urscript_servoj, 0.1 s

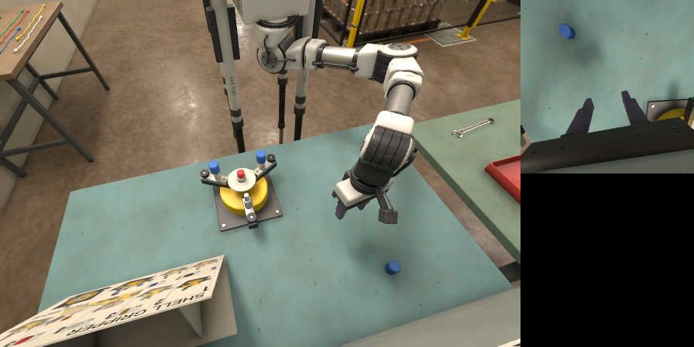R joints -49 97 84 91 82 97 128, 784 30 150, -1 0 -100, 16 -99 0, 51. Torso joints 641. Base. Camera 998 -224 679, -58 10 -81, 24 97 -5
servoj([-0.8584, 1.6944, 1.4585, 1.5920, 1.4388, 1.6857, 2.2297])
rq_move(137)
set_torso([0.641])
set_base([0.000, 0.000, 0.0000])

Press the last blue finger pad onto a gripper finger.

servoj([-0.8009, 1.6686, 1.5053, 1.3869, 1.4938, 1.6558, 2.3596])
set_base([0.000, 0.000, 0.0001])
